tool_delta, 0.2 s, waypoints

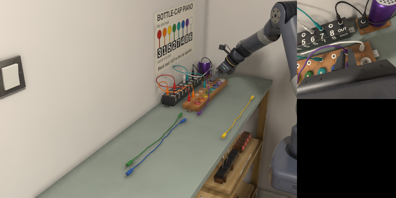R 312 596 1635, -56 76 34, 51 -2 86, 11. Base. Camera 1467, -1 40 92, 100 2 0

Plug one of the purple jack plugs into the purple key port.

R491499509500498500490 B500500500
